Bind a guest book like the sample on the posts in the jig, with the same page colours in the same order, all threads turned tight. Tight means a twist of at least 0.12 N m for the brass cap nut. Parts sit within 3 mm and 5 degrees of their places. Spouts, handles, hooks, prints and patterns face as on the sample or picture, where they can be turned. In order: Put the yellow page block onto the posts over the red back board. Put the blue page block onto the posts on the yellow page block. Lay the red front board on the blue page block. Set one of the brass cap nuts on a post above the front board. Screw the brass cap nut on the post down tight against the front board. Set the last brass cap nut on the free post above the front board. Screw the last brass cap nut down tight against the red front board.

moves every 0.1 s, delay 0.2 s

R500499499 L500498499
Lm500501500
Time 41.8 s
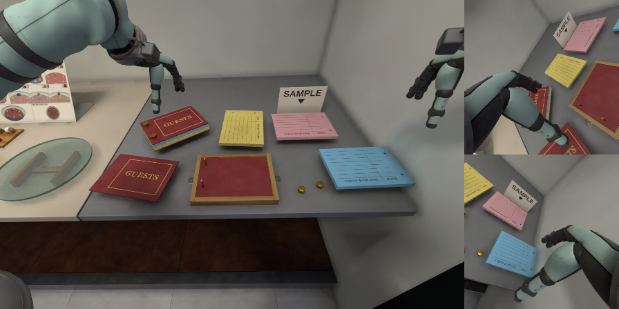C543 R581550325500600500532500595081t513490603i518589604m503590605e612508238 L464554349500600500468500405081t513510603i518411604m503410605e393538299 E518537

Li498500500m500516499
R500498498 L500499498i497500500m500537488
Li496500500m501547468
Li497500500m502536463
Lm501516473
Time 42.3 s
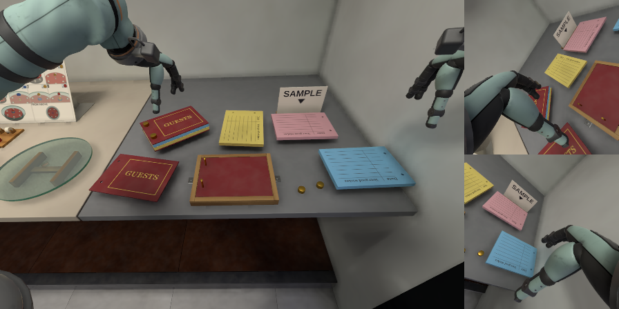C543 R581550325500600500532500595081t513490603i518589604m503590605e612508238 L464554349500600500468500405069t513510603i515411604m504447593e393538299 E518537

Li499500500
Lm500502494
Lm500501496
Rm500499500
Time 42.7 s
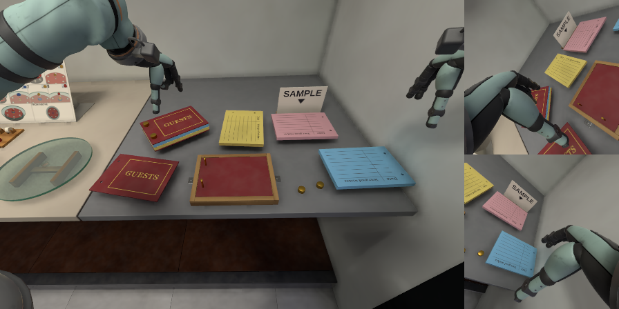C543 R581550325500600500532500595081t513490603i518589604m503590605e612508238 L464554349500600500468500405061t513510603i513411604m505463566e393538299 E518537

Ri498500500m500484499
Ri496500500m500463488
Ri496500500m501453468
Ri497500500m502464463
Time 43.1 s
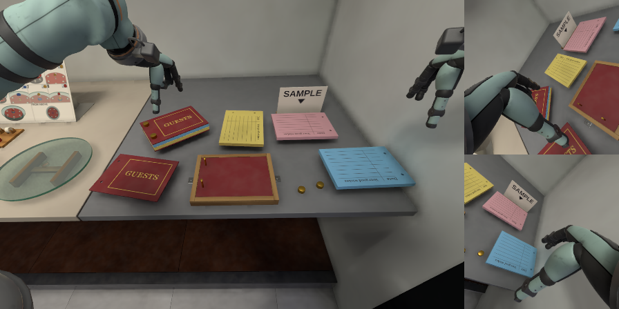C543 R581550325500600500532500595081t513490603i517589604m503580605e612508238 L464554349500600500468500405061t513511603i513411604m505464563e393538299 E518537

Rm501484473
hold
Rm500498494
Rm500499495
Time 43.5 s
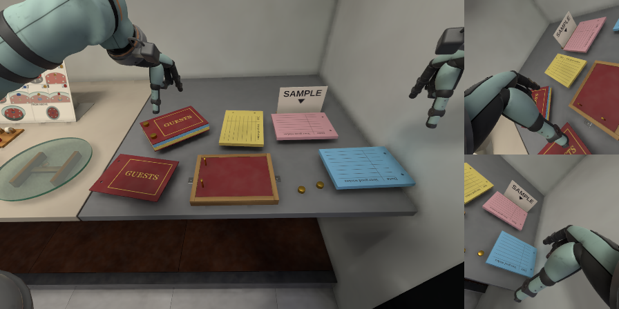C543 R581550325500600500532500595061t513490603i513589604m505537568e612508238 L464554349500600500468500405061t513511603i513411604m505464563e393538299 E518537

Le501494499
Le499484494
Le498477490
Le499478490
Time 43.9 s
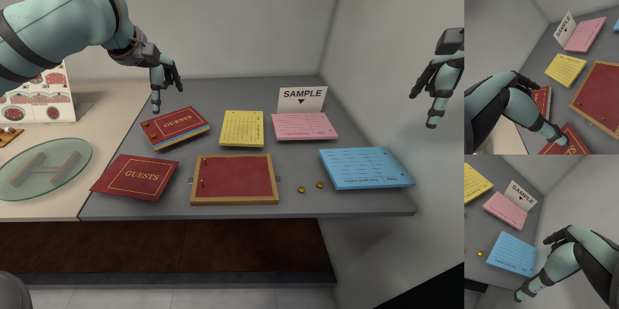C543 R581550325500600500532500595060t513489603i513589604m505536562e612508238 L464554349500600500468500405061t513511603i513411604m505464563e392534298 E518537

Le500480491
Le501483493
Le501484493
Le502484493
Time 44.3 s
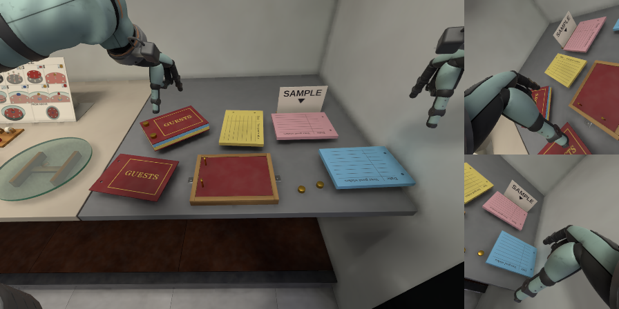C543 R581550325500600500532500595060t513489603i513589604m505536562e612508238 L464554349500600500468500405061t513511603i513411604m505464563e391527294 E518537

Le503485494
Le503485494
Le504484494
Le504487495
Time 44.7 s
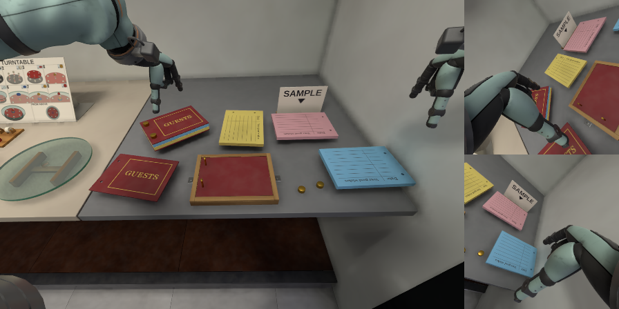C543 R581550325500600500532500595060t513489603i513589604m505536562e612508238 L464554349500600500468500405061t513511603i513411604m505464563e391520290 E518537

hold
hold
hold
R492506504501501501500t500501500i500499500 L500505506500501499500t500499500i500501500
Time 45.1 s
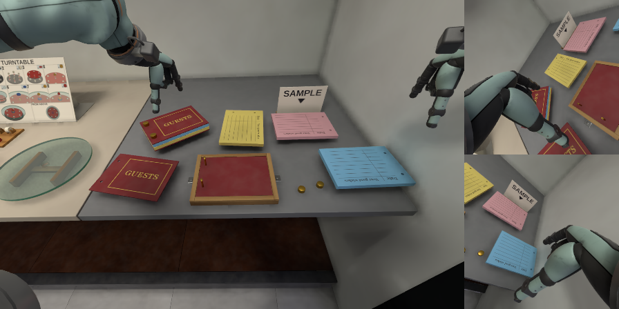C543 R581550325500600500532500595060t513489603i513589604m505536562e612508238 L464554349500600500468500405061t513511603i513411604m505464563e392515288 E518537

R483514509501502502500t500506501i500494501 L499513514499502498500t500494501i500506501
R474523516501503503500t500509501i500491501 L498522524499502497500t500491501i500509501
R466529521502503503500t500508501i500492501 L497528530499503497500t500485503i500514503m500500498
R463532523502504504500t500506501i500494501 L497530533498504496500t500497500i500503500m500500499
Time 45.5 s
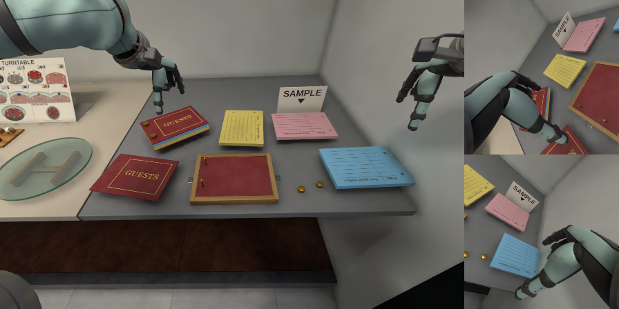C543 R576554329498600501534500594055t513493604i513585605m505536562e610509242 L464558354502600499466499406055t513507604i513415605m505464563e393516290 E518537

R462533523502504504500t500517501i500483501m501500498 L497530533498504496500t500493501i500507501
R462532522503504504500t500503500i500496500m501500500 L498530532499504496500t501480500i501521499m500500498
R463532521503504504500t500510500i500491500m500500499 L498530532499503496500t500501500i500499500m500500501
R463532521503504505500t500493499i500509499m500500501 L498530532499503496500t500490499i500509499m500500499e517516522
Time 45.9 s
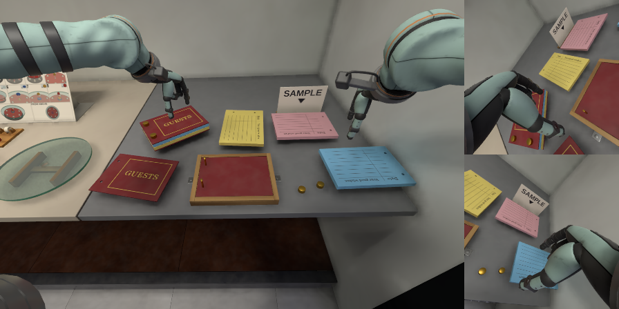C544 R559569339493600503539500592035t513506605i513571606m505536561e602512256 L463572368507600495461498408041t513497605i513425606m505464562e397520296 E518537

R464532522503504505500 L498531532499504496500t499511499i499487499m500500501e518518521
R464532522503504504500 L498531532499504496500t500508499
R464532522503504504500 L498531533499503496500
R463532522503504504500 L498530533499503496500
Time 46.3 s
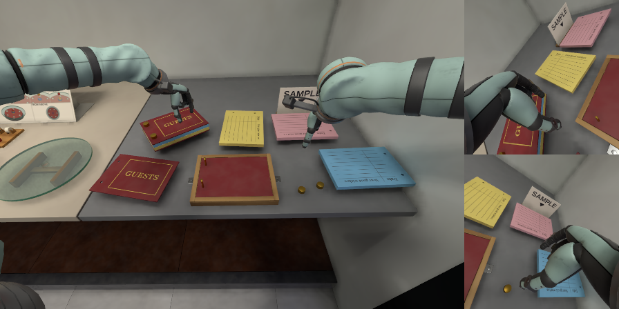C543 R543584349487599507545500589041t513502605i513577605m505536562e589520270 L462586383513599491456498410034t513493606i513429606m505464562e403527305 E518537

R465531521503504504500e461529520 L498529531499503496500
R472525517503503504500e466525515 L499523525500503496500
R480516511502502503500 L500517517500502497500
R490507504 L501508507
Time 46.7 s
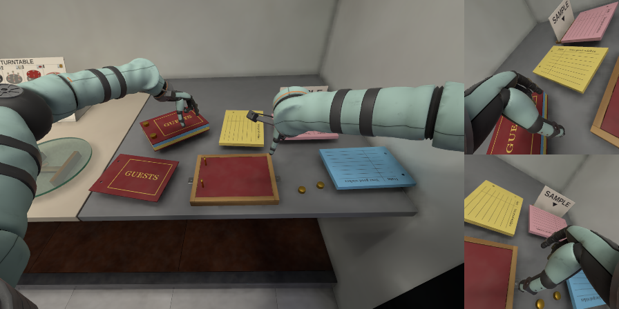C544 R526599360481598511551500586044t513500604i513578605m505536562e570534281 L461600398519597487451498413044t513500605i512422606m505464562e417545315 E518537

R498501500
hold
hold
hold
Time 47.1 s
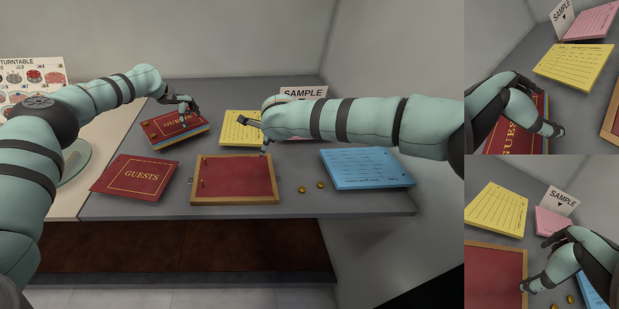C544 R523602362480597512551500586045t513500604i513578605m505536562e567537282 L461603400520597487450499413044t513500605i512422606m505464562e420548317 E518537

hold
R501497499 L501498498
R502497498 L502496496
hold
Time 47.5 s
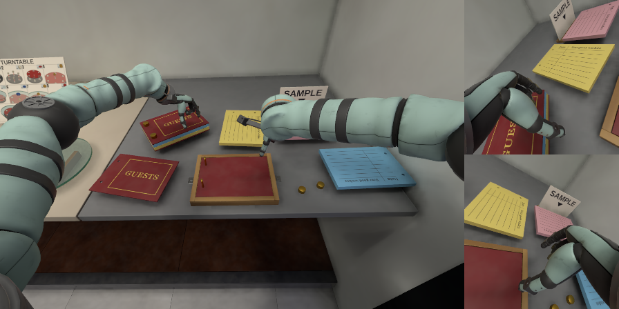C544 R523602362480597512551500586045t513500604i513578605m505536562e567537282 L461603401520597487450499413044t513500605i512422606m505464562e420548317 E518537

hold
L500498498
hold
B501503497
B505513486
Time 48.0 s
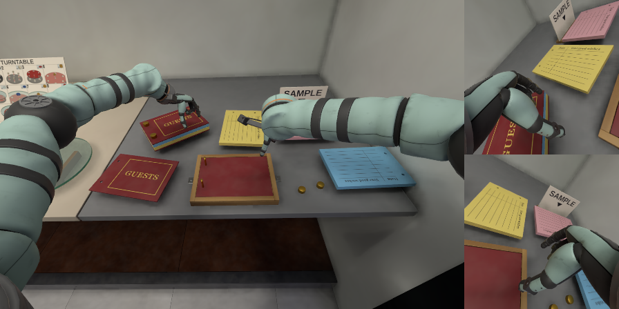C544 R523601362480597512551500586045t513500604i513578605m505536562e568537282 L461602400520597487450499413044t513500605i512422606m505464562e419548317 E518537

R500498499 B511526470
B517538456
B520547447
B522550442
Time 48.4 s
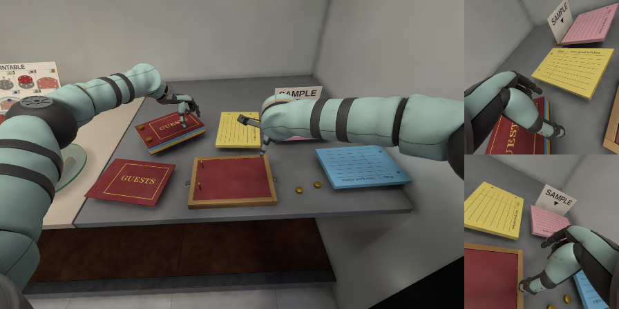C543 R523601363480597513551499586045t513500604i513578605m505536562e565537284 L461601401519597488450499413044t513500605i512422606m505464562e418548319 E518537

B522548444
B518541452
B513531464
B507517480
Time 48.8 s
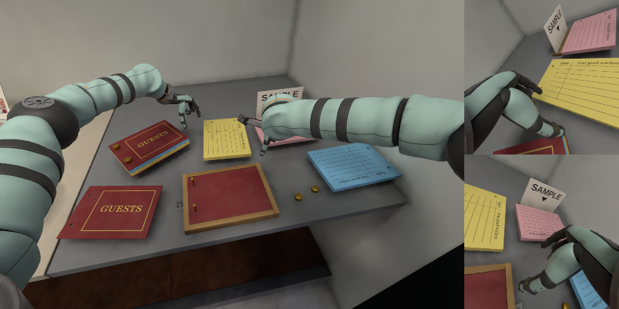C544 R524602362481597512551500586045t513500604i513578605m505536562e569537281 L462603400520597487450499413044t513500605i512422606m505464562e421548316 E518537

hold
hold
hold
hold
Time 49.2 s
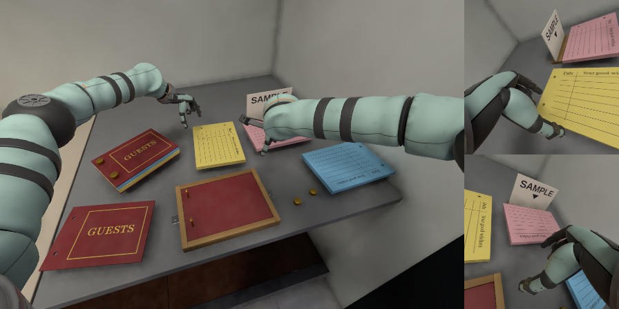C544 R524601361480597512551500586045t513500604i513578605m505536562e570536280 L462603399520597487450499413044t513500605i512422606m505464562e420547315 E518537

hold
hold
hold
hold
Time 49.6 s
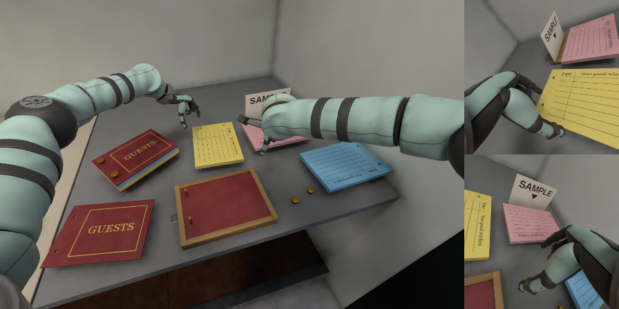C543 R523601362480597512551500586045t513500604i513578605m505536562e567537282 L461602400520597487450499413044t513500605i512422606m505464562e419548317 E518537

hold
hold
L500498498
R500498499
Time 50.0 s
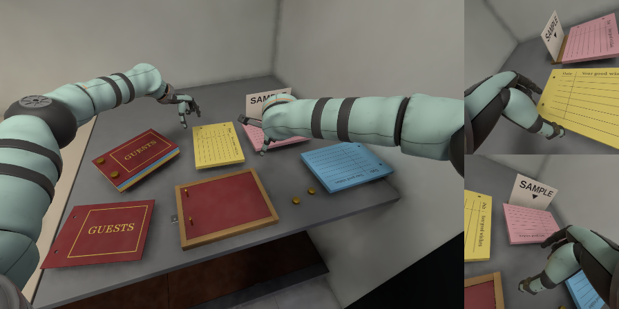C544 R523601362480597512551500586045t513500604i513578605m505536562e568536282 L462602400520597487450499413044t513500605i512422606m505464562e419548317 E518537

Re500504501 Le501504502
Re501505502 L501497498e500505502
Re502505502 Le499505502
R501496499e502505502 L501495498e498505502
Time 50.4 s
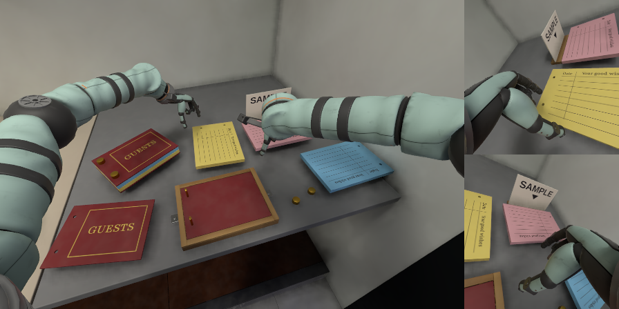C544 R523600361480597512551500586045t513500604i513578605m505536562e568536282 L461601399520597487450499413044t513500605i512422606m505464562e418547316 E518537

Re503507502 Le498507502
Re503507503 Le498507502
R501497498e504508503 Le497508503
Re505509503 Le497510503
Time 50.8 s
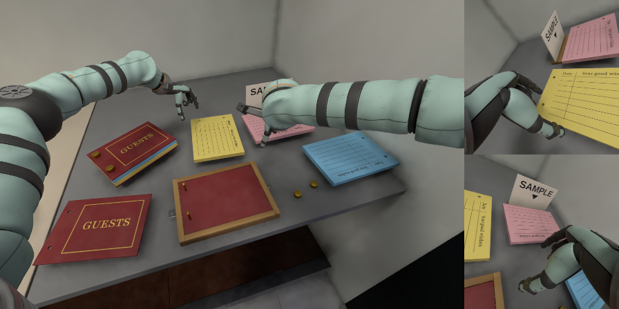C545 R522595359480597512551500586045t513500604i513578605m505536562e568532280 L460595397520597487450499413044t513500605i512422606m505464562e416543314 E518537

Re504509503 L501496498e497511503
R500496498e504509503 L501495498e497511502
Re504511504 Le498512503
Re504511504 Le498512503
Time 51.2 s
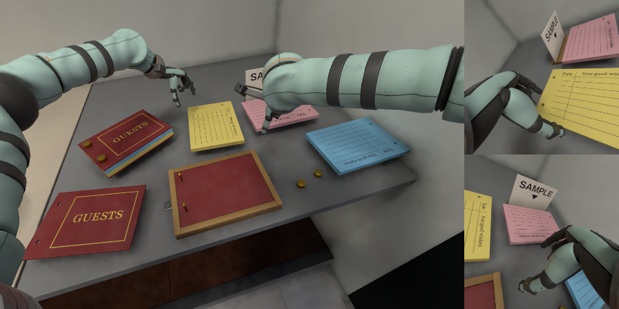C547 R520585354480597512551500586045t513500604i513578605m505536562e569525276 L459586392520597488450499413044t513500605i512422606m505464562e411537309 E518537

Re504512504 Le498514504
Re505514504 Le498516504
Re504514504 Le498517504
Re504514504 Le499517504
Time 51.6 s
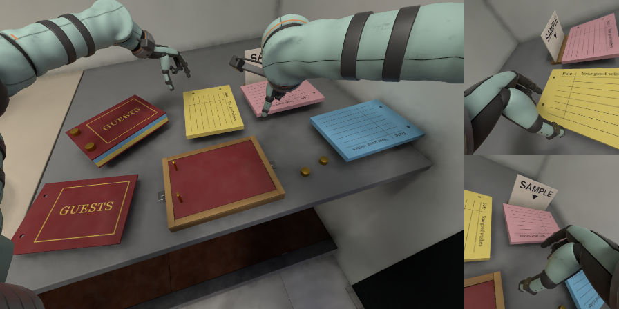C550 R518572348480597512551500586045t513500604i513578605m505536562e570517272 L456573386520597488451499413044t513500605i512422606m505464562e406530303 E518537

Re503515505 Le500518505
Re503515505 Le501518505
Re502515505 Le501518506
Re502514504 Le502518506
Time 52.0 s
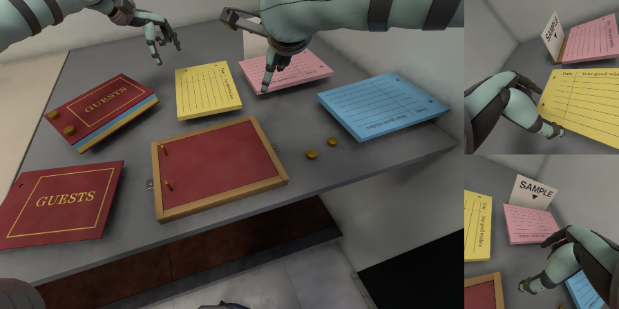C553 R515560342480597512550500586045t513500604i513578605m505536562e569509266 L453561379520597488451499413044t513500605i512422606m505464562e402524297 E518537

R501499498e502516505 L501498498e502519506
Re502517505 L501499498e503520507
Re501514505 Le503517507
Re500512505 L501498499e503514506
